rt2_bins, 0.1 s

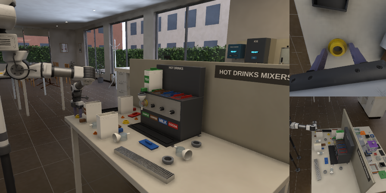R 619 271 758, 1 0 -100, 26 -97 0, 59. Base. Camera 142 -1252 1246, 59 78 -21, 80 -60 0

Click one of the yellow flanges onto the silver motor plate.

0 128 128 128 128 128 128 203 128 128 128
